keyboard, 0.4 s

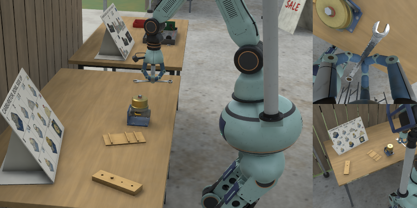R 10 703 1952, 0 100 0, 2 0 100, 8, tips 0 -19 133, 6 5 133, -7 5 133. Base. Camera 852, 1 38 92, 100 -4 0

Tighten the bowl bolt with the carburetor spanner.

> d22 r5 s40 q15 x8
